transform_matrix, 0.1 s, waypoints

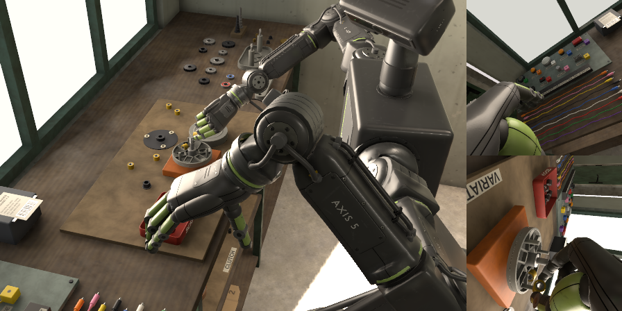R 472 -321 101, 75 -11 -65, 15 99 1, 6, tips 16 32 124, 16 61 126, 7 44 68, -10 41 60, -22 41 54. L 326 440 457, 0 0 -100, -100 0 0, 96, tips 15 12 123, 21 -106 124, 4 -106 125, -13 -107 122, -28 -104 102. Base. Camera 227 951 976, 9 -80 -59, -99 -12 1
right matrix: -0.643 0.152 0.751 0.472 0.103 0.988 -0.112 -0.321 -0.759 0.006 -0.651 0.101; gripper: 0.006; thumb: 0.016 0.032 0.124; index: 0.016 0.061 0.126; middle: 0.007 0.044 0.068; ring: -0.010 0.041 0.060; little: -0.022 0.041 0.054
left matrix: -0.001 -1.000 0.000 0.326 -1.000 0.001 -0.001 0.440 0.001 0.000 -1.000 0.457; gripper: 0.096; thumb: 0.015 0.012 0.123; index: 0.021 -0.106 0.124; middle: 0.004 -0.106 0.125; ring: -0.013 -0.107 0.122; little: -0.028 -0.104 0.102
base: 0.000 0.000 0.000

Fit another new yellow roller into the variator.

right matrix: -0.649 0.151 0.745 0.472 0.105 0.988 -0.109 -0.320 -0.753 0.008 -0.658 0.101; gripper: 0.000; thumb: 0.016 0.037 0.123; index: 0.016 0.056 0.124; ring: -0.010 0.042 0.059; little: -0.021 0.041 0.053
left matrix: -0.001 -1.000 0.000 0.326 -1.000 0.001 0.000 0.440 0.000 0.000 -1.000 0.457
base: 0.000 0.000 0.001
